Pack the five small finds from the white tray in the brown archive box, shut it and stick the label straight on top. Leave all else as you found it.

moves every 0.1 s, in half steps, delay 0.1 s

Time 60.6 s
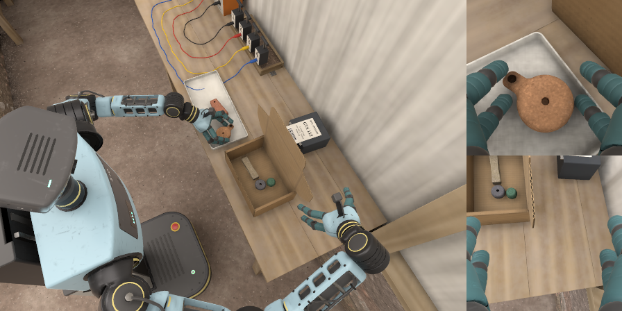C566 R564715307488574566594487531112t519434631i519566631m481566631r481434631e510699230 L493768393578561485482500402061t519538631i519461631m481460631r481538631e374729396

Lt500490499i500515498m500516498r500485498
Lt500485498i500522496m500523496r500478496
Lt500488498
Lt500488498i500516496m500522495r500478495
Lt500504502i500491503m500503501r500498501
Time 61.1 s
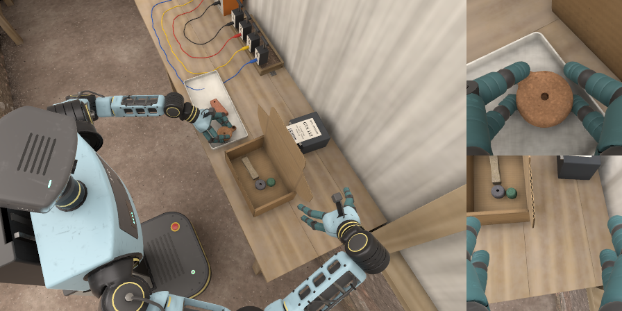C566 R564715307488574566594487531112t519434631i519566631m481566631r481434631e510699230 L493768393578561486482500402023t519522629i519483628m481468631r481531631e374729396

Lm500504500r500497500
Li500487503m500505500r500497500
L497494499m500506500r500495500
L497480499m500507500r500494500
L499462498
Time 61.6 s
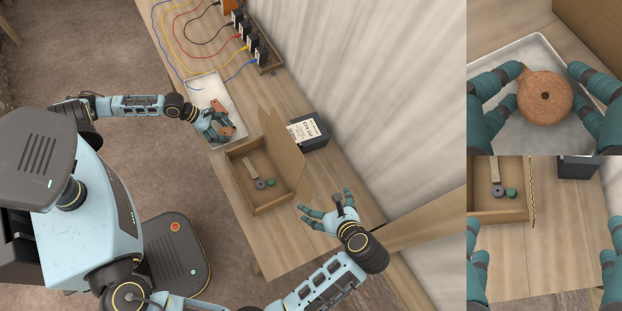C566 R564715307488574566594487531112t519434631i519566631m481566631r481434631e510699230 L493768393578561486482500402041t519528631i519472631m481468632r481533632e374729396

L502442495m500508499r500493499
L504430491r500492499
L508434485m500509499
L510446484m500509498r500491498
L509466487m500510498r500490498
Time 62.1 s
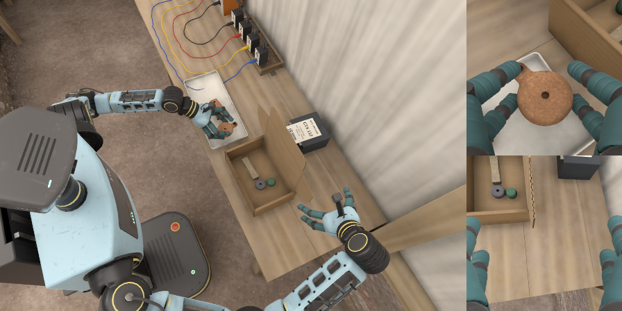C566 R564715307488574566594487531112t519434631i519566631m481566631r481434631e510699230 L494757392578561486482500402041t519529631i519471631m481468632r481532632e375728397

hold
Lm500511498r500489498
hold
Lr500488498
Lm500512497
L503490492501496502500m500513497r500487498
L513472482501490506500
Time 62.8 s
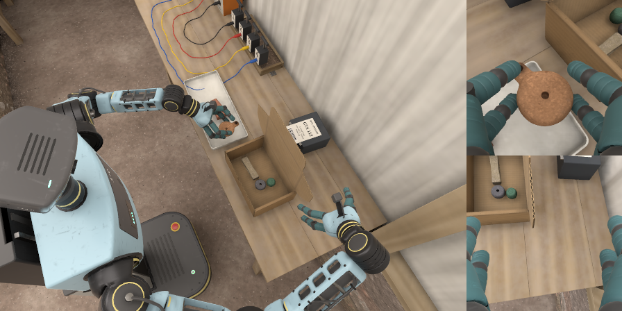C566 R564715307488574566594487531112t519434631i519566631m481566631r481434631e510699230 L495754390578561486482500402041t519529631i519471631m481468632r481532631e376728398

L530450465501480511500m500513497r500486497
L546430448500470513500m500514497
L561426434502460513500r500485497
L572434421502454508500m500515497
L580456413501450502500r500485497
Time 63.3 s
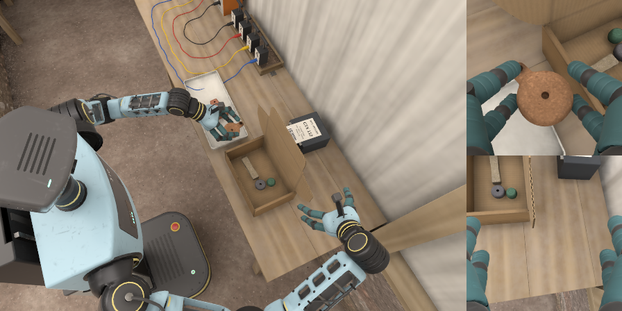C566 R564715307488575566594487531112t519434631i519566631m481566631r481434631e510699230 L502745383574567497496499400041t519529631i519471631m481469631r481532631e390734394

L582476410502450495500r500484496e632530416
L582494414504450489500m500516496e614522410
L581508426504450487500r500483496e600512410
L574528438504454487500m500517496
L563558453504460489500r500483496
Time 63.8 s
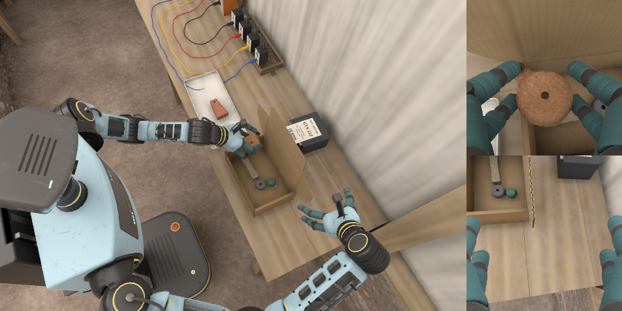C566 R564715307488574566594487531112t519434631i519566631m481566631r481434631e510699230 L519741368572565524531500405042t519529631i519471631m481468631r481531631e416741378

L544584467503472492500m500518495r500482496
L524606481502484495500e499508467
L508606494m500519495
L499596498r500481496
L496578502t500512499i500488500m500507498r500493498
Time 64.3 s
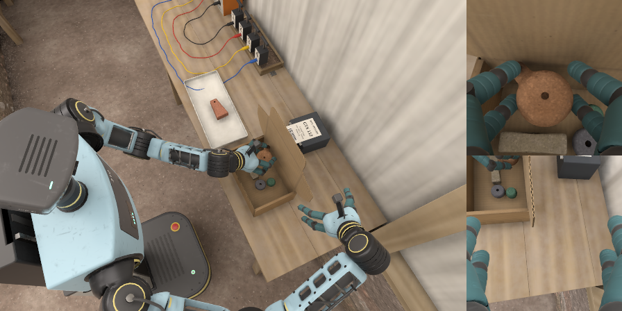C566 R564715306488574566594487531112t519434631i519566631m481566631r481434631e510699230 L529756361569561539549500413042t519529631i519471631m481469631r481531631e422742367

L496562502t500512500m500505499r500495499
L496544502i500490500m500504499r500496499
Lm500503499r500498499
Lm500501500r500499500
Lm500500499r500501500
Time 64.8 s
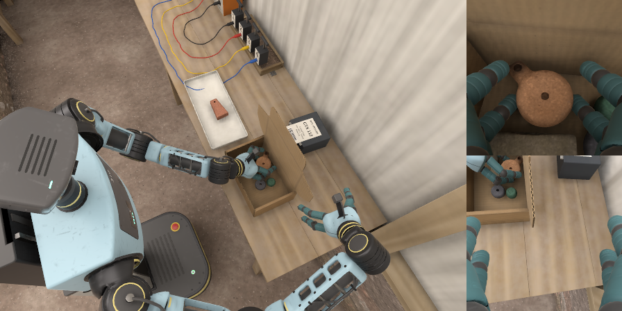C566 R564715306488574566594487531112t519434631i519566631m481566631r481434631e510699230 L529768361569561539549500413064t519540631i519460631m481467630r481533631e419743366

Lm500499500r500502500
Lm500497500r500503500
Lm500496501r500504500
Lm500494501r500505500
Lr500505500
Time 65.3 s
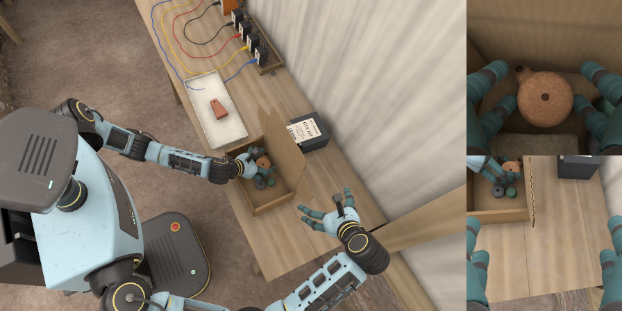C566 R564715306488574566594487531112t519434631i519566631m481566631r481434631e510699230 L528768361569561539549500413064t519540631i519460631m481465631r481535631e419743366

Lm500496500
L498496501
L498476501
L498448501e514494506
L496412502e522490509
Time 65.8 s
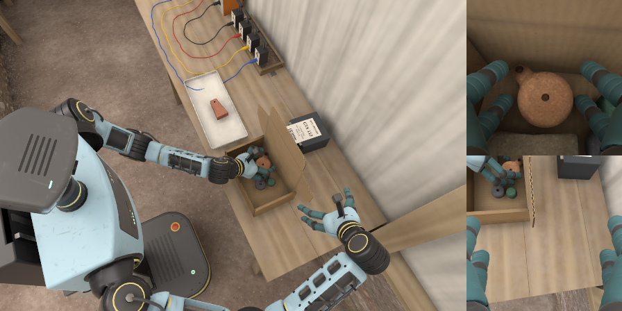C566 R564715307488574566594487531112t519434631i519566631m481566631r481434631e510699230 L528767361569561539549500413064t519540631i519460631m481460631r481540631e419743366

L492388506t500506500i500494500m500494500r500506500e526488512
L474392529t500518500i500482500m500482500r500518500e507492523
L453410557t500518500i500482500m500482500r500518500e482496540
L429442587502500499500t500512499e446502558
L416470605e420502567
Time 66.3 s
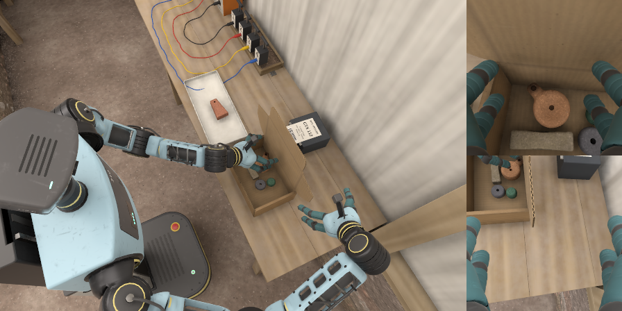C566 R564715306488574566594487531112t519434631i519566631m481566631r481434631e510699230 L526749365569561538549500413091t519555632i519447632m481447632r481553631e420742370

L409490613e402498572
L406502616e393490572
L409510617e389482569
L410516619501498502500e385472564
L412522620e385460560
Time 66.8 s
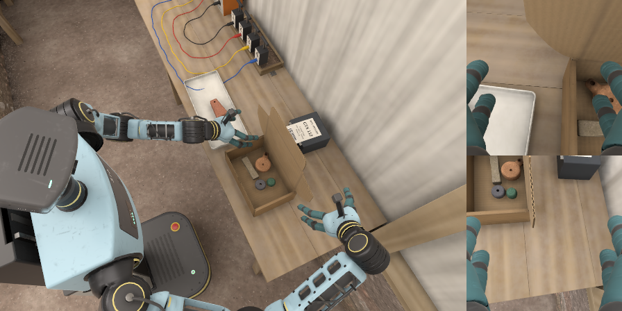C566 R564715307488574566594487531112t519434631i519566631m481566631r481434631e510699230 L508746387570561538548500413101t519559631i519441631m481441631r481558631e401741384

L412526620500500500500e385450555
L418526617e388444549
L421526611502502499500e399440539
L435520593e420446529
L449516572e443456520
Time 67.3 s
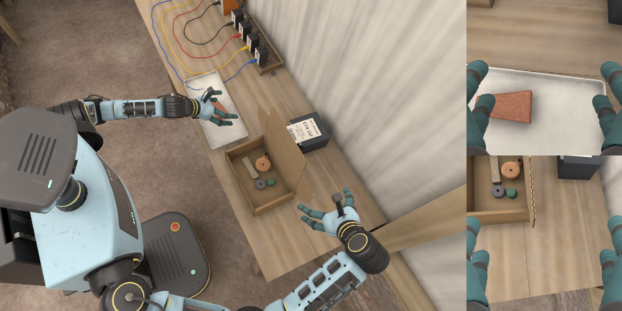C566 R564715307488574566594487531112t519434631i519566631m481566631r481434631e510699230 L491751410570561538548499412101t519559631i519441631m481441631r481559631e378731395

L469510545502500499500e468474512
hold
hold
hold
hold
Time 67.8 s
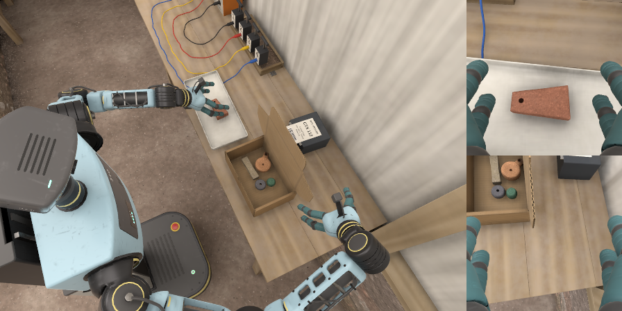C566 R564715307488574566594487531112t519434631i519566631m481566631r481434631e510699230 L485753420570560538547500412101t519559631i519441631m481441631r481559631e370726397

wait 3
L498500496
hold
hold
L497500499
hold
hold
L504516504
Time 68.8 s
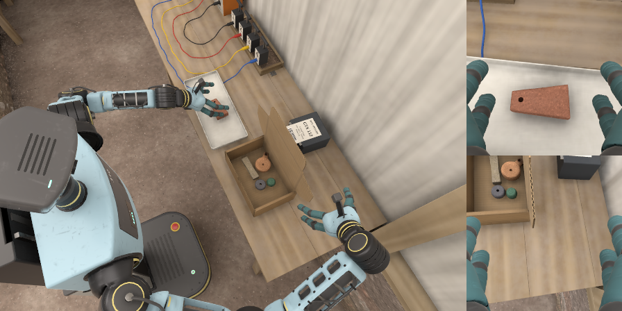C566 R564715307488574566594487531112t519434631i519566631m481566631r481434631e510699230 L485754420570560538548500412101t519559631i519441631m481441631r481559631e370726397

L513534507
L516554510500502500500
L513564509
L507562505e511516486
L503554501e507514487
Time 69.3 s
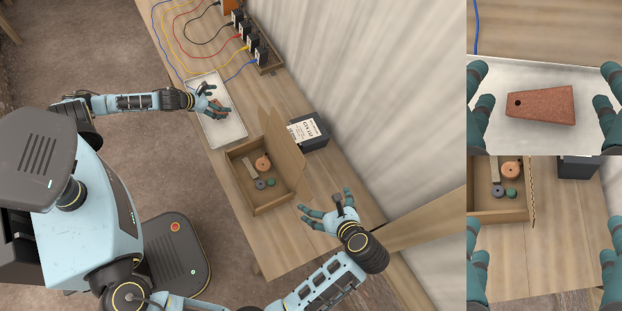C566 R564715307488575566594487531112t519434631i519566631m481566631r481434631e510699230 L487761421570560538547500412101t519559631i519441631m481441631r481559631e372729395

L499534498
hold
hold
Lt500493500i500506500m500506500r500494500
Lt500487500i500512500m500512500r500488500
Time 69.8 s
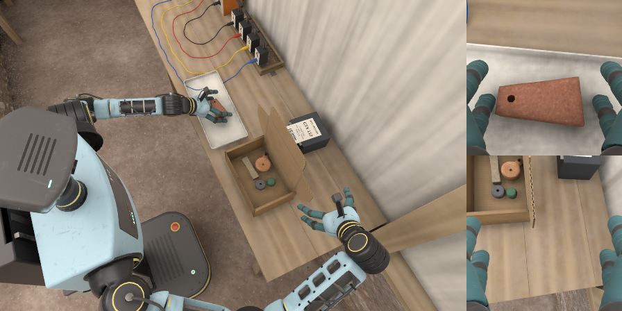C566 R564715307488574566594487531112t519434631i519566631m481566631r481434631e510699230 L488768421571560537547500412101t519559631i519441631m481441631r481559631e373730394

Lt500488500i500512500r500488500
Lt500489500i500512500m500506500r500488500
Lt500495500i500505500m500496500r500495500
Lt500496500i500505500r500501500
Lm500506500r500496500
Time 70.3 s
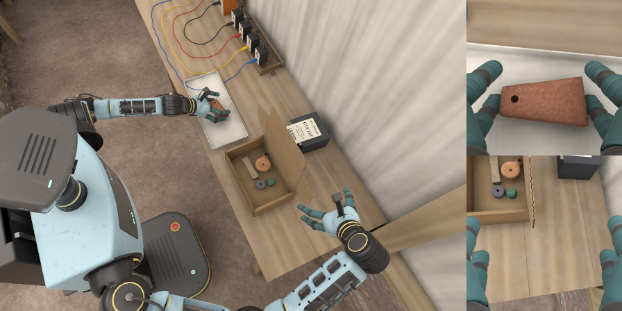C566 R564715307488574566594487531112t519434631i519566631m481566631r481434631e510699230 L488768421571560537547500412072t519543631i519455631m481449631r481547631e373730394

Lt500493500i500510500m500516500r500488500
Lt500488499i500518499m500524499r500479499
Lt500487499i500519498m500525499r500477498
Lt500505500i500494500m500508500r500495500
Lm500509500
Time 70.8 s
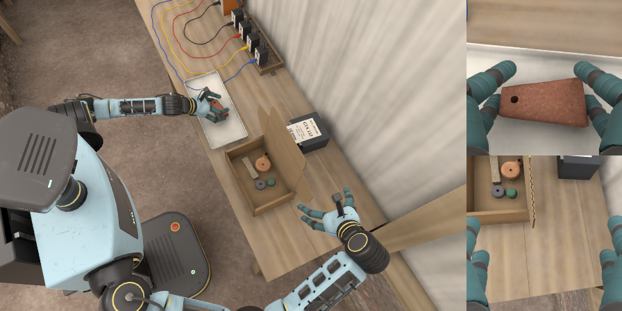C566 R564715307488574566594487531112t519434631i519566631m481566631r481434631e510699230 L488768421571560537547500412046t519532630i519470631m481451631r481546631e373730394

L498494501m500511500r500494500
L498480501m500512500r500492500
L499460498m500513500r500490501
L501440493i500499500m500513500r500489501
L504430489m500514500r500488501
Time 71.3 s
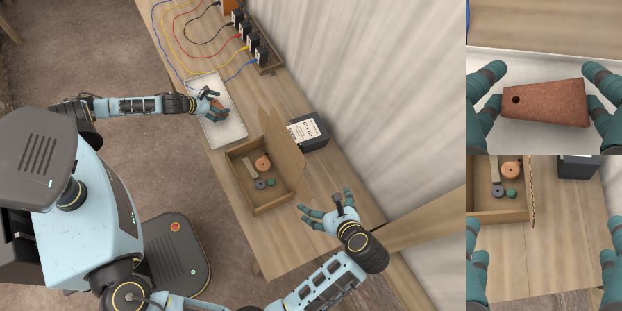C566 R564715307488574566594487531112t519434631i519566631m481566631r481434631e510699230 L488766422571560537547500412067t519541631i519458631m481452631r481548631e372730394

L505434484m500515500r500486500e511490517
L506448481m500516500r500485500e513494513
L505468484m500517500r500484500e511496508
Lm500518500r500483500
Lm500518499r500481499
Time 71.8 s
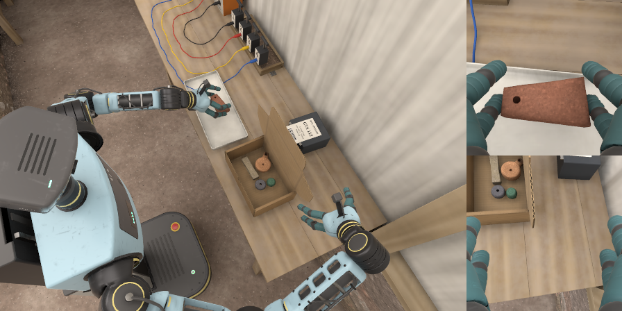C566 R564715307488574566594487531112t519434631i519566631m481566631r481434631e510699230 L489755419570560537547500412067t519542631i519458631m481453631r481548631e374728397

L497496499m500519499r500480499
Lm500520499r500479499
Lm500521499r500478499
Lm500522499r500477499
Rt500512500i500488500m500488500r500512500 L501496488500504500500m500523499r500476499
L503490470500512500500m500524498r500475498
Rt500511500i500489500m500489500r500511500 L505480444500524500500r500474498
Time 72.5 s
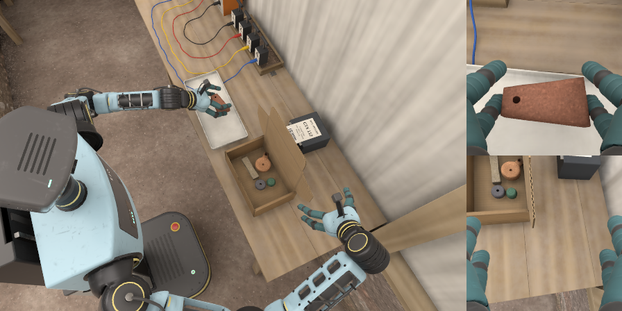C566 R564715307488574566594487531111t519437632i519564632m481564631r481436631e510699230 L489754418571560537546500411067t519542631i519458631m481453631r481548631e374728397

Rt500510499i500490499m500490499r500510499 L511472419499536498500m500525498r500473498
Rt500511500i500490500m500490500r500510500 L514468399499544498500m500526498r500472497e503474528
Rt500511500i500489500m500489500r500511500 L520468387499550498500m500527498r500471497
Rt500512500i500489500m500489500r500511500 L522468384499552498500m500528497r500470497
Rt500511500i500489500m500489500r500511500 L526468382499552498500m500529497r500469497
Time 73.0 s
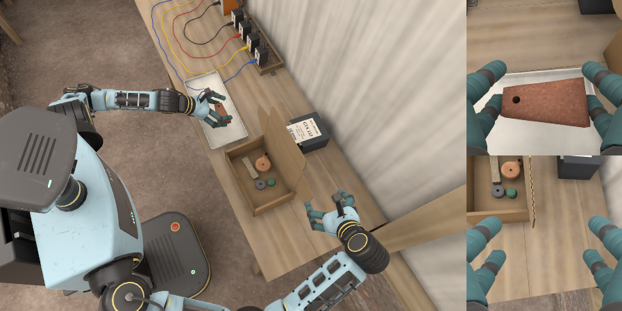C566 R564715307488574566594487531075t519456631i519546631m481547631r481453631e510699230 L492749402578560520525500403067t519542631i519458631m481453631r481547631e374724401

Rt500512500i500489500m500489500r500511500 L527470379499552498500m500530497r500469496
Rt500512500i500489500m500489500r500511500 L530470377499554498500r500468496
Rt500512500i500488500m500488500r500512500 L533472378499554498500m500531496r500467495
Rt500508500i500488500m500488500r500512500 L537474381499554498500m500532496r500466495
Rt500506500i500489500m500489500r500511500 L540478384499554498500m500533496r500465495
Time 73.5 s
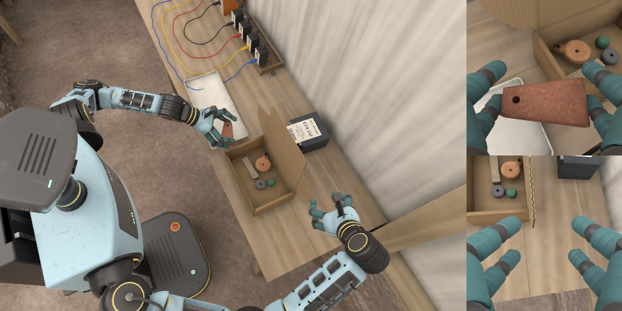C566 R564715307488575566594487531042t519473631i519531632m481531632r481469632e510699230 L499743378580559491489500401067t519542631i519458631m481453631r481547631e382724404

Rt500504500i500494500m500494500r500506500 L543480389499554498500m500534496r500464495
Rt500504499i500495499m500495499r500505499 L546486399499554498500m500535495r500464494
Rt500501500i500498500m500498500r500502500 L550490408499554498500m500536495r500463494
L555498417498552496500m500536494r500462493
L558502424497552499500m500537494r500461493
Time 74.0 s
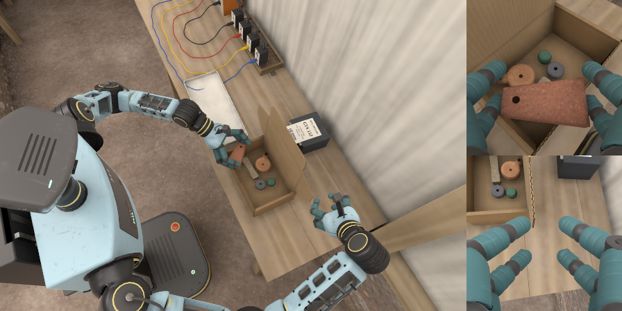C566 R564715307488575566594487531024t519481631i519521631m481521631r481479631e510699230 L508741356572559463454500411067t519542631i519458631m481453631r481547631e399727403

L562508431497552499500m500538494r500460493
L563510437499552498500m500539493
L564512441499552498500m500540493r500459492
L564510441499552498500r500458492
L564520441499552498500m500541492
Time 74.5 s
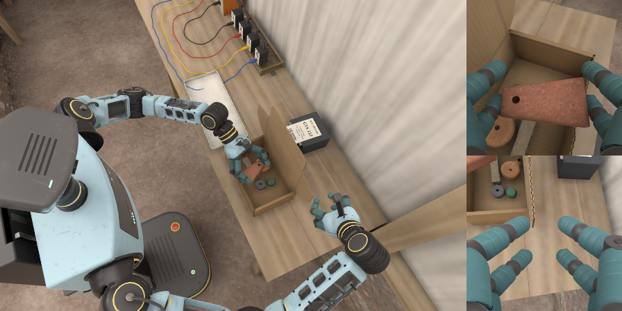C566 R564715307488575566594487531024t519480631i519520631m481520631r481480631e510699230 L520743342554558440426499433067t519542631i519458631m481453631r481547631e419727398

L561536443499550498500m500542492r500457491
L548558453501540497500m500543491
L530584470501526497500r500456491
L513594485m500544491r500455491
L502588495
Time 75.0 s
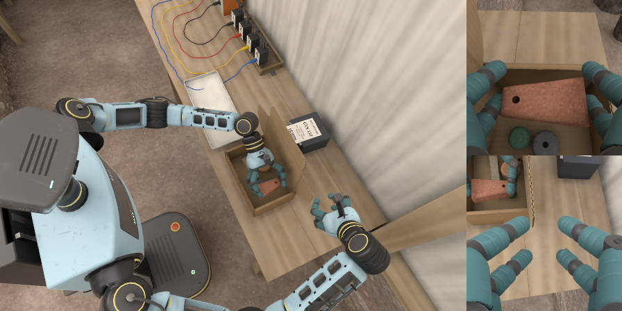C566 R565715306488574566594487531024t519480631i519520631m481520631r481480631e510699230 L531752331533557425409500459067t519542631i519458631m481453631r481547631e437724386

L497572499t500513500i500487500m500534498r500466498
L496558500t500515501i500486500m500531500r500468500
L498542501t500512500m500530500r500470500
Lm500528500r500472500
Lm500527500r500473500
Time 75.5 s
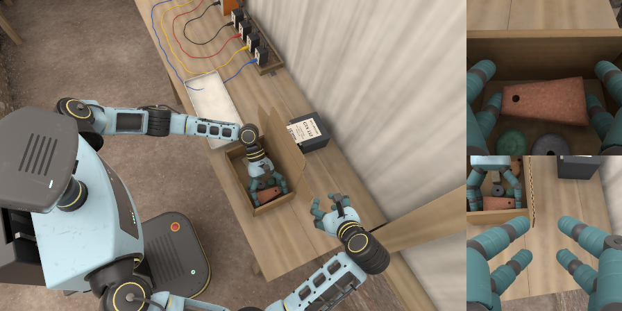C566 R564715307488574566594487531024t519480631i519520631m481520631r481480631e510699230 L532767330532557425408500461092t519555632i519446632m481453633r481546633e438727381

Lm500525500r500475500
L496500502500500500500m500523500r500477500
Lm500522500r500479500
Lm500521500r500481500
Lm500519500r500483500
Lm500517500r500485499
Lm500516500r500486499
Lm500514500r500488499
Lm500512500r500490500
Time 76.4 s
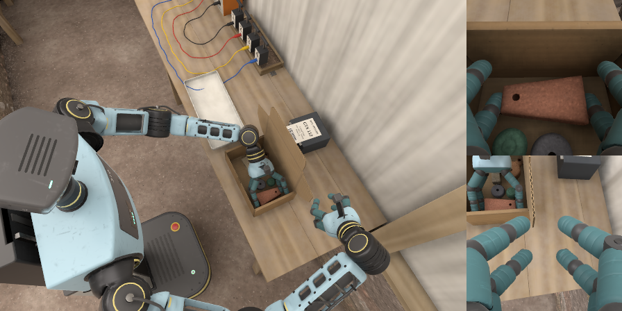C566 R564715306488574566594487531024t519480631i519520631m481520631r481480631e510699230 L532768330532558425408500461095t519556631i519444631m481452633r481547633e438727380

R495498503 Lm500510500r500491500
Lm500509500r500493500
R495498503 Lm500507500r500495500
Lm500506500r500496500
Lm500504500r500497500
Lm500503500r500499500
Lm500501500r500500499
Lm500500499r500501500
Lm500498499r500503500
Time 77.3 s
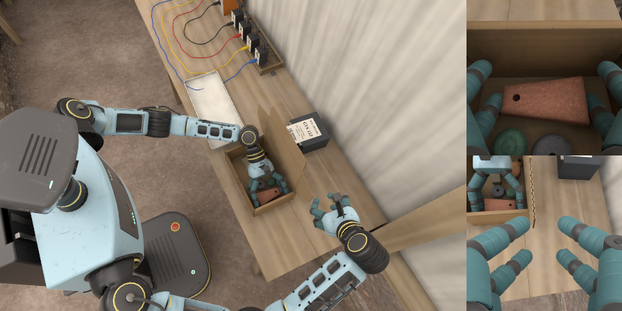C566 R564715307488574566594487531024t519480631i519520631m481520631r481480631e510699230 L532768330532558425408500461095t519556631i519444631m481451632r481550632e438727380

Lm500497499r500504500
Lm500496500r500505500
Lm500495500r500505499
L496496500m500495500
L496476500
L496450502
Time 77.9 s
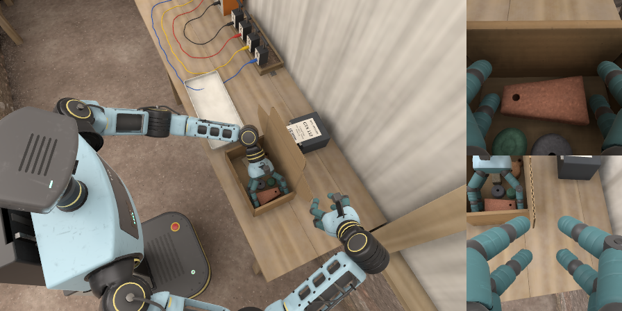C566 R564715307488574566594487531024t519480631i519520631m481520631r481480631e510699230 L532768330532558425408500461095t519556631i519444631m481445632r481556631e438727380

L496412502e504478530
L496384504502500499500t500495500i500504500m500503500r500495500e506470539
L483374524510496502500t500488500i500511500m500510500r500488500
L466378548520492504500t500488500i500511500r500488500
L451392576530486505500t500488500i500511500m500510500r500488500
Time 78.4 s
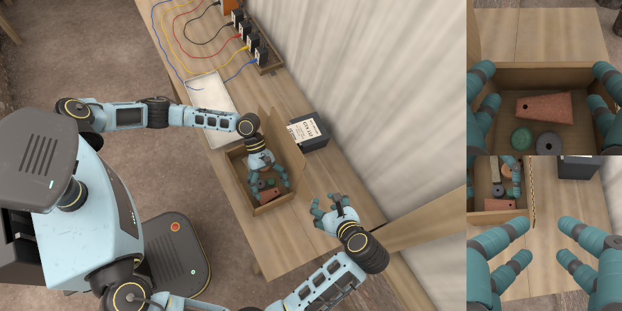C566 R564715307488574566594487531024t519480631i519520631m481520631r481480631e510699230 L531749332533560427409501460082t519548631i519450631m481449632r481550631e438724387

L438406596537484506500t500488500i500511500m500510500r500488500
L433418607538484505500t500488500i500511500m500510500r500488500
L431426613534486505500t500488500i500511500m500510500r500488500
L434430618t500488500i500512500m500511500r500488500
L437434623508496503500t500488500i500512500m500511500r500488500
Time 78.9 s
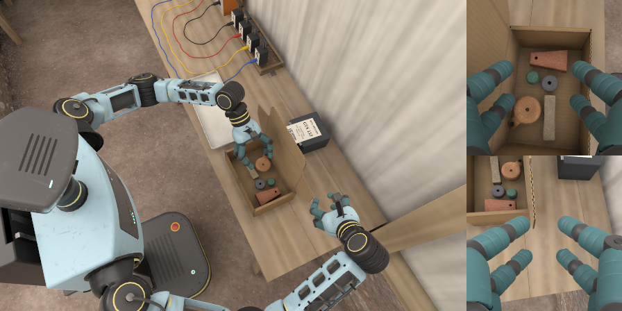C566 R564715307488574566594487531024t519480631i519520631m481520631r481480631e510699230 L519731352538576447413509451049t519531631i519465632m481463632r481533631e430715402

L445436628496502500500t500495500i500512500m500512500r500489500
L454438632490504498500t500495500i500506500m500512500r500494500
L475436633496504500500i500506500m500507500r500495500
R496500502 L497436633505502502500t500498499i500503499m500503499r500498499
R492512506 L523442627517500503500t500494498i500510497m500508497r500491497
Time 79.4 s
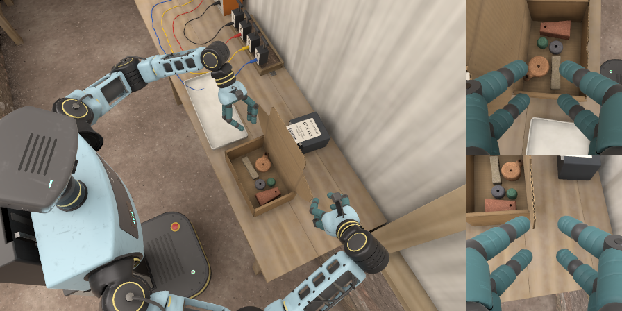C566 R564715307488574566594487531024t519480631i519520631m481520631r481480631e510699230 L510719378537576446413508451027t519521631i519478632m481478632r481521631e419708412

R487528513 L543450617524498504500t500499500i500502500m500502500r500499500
R482540518 L555472587521498503500m500501500
R479540521502500499500 L555494555515498504500t500503501i500497501
R483530515 L540506527510498502500
Lt500501500
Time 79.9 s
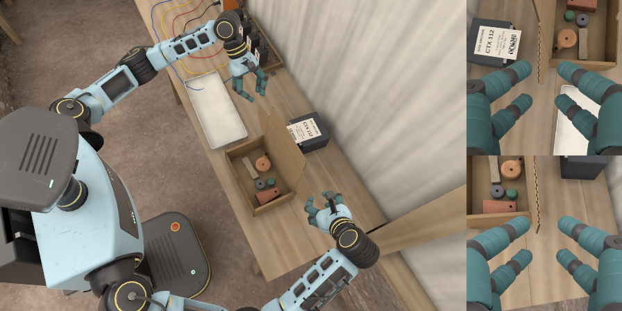C566 R562721310489574566594487531024t519480631i519520632m481520631r481480631e509702230 L519712397536582456413512452023t519520631i519481631m481480631r481519631e428698412

L508504503
hold
hold
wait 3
R499498498
hold
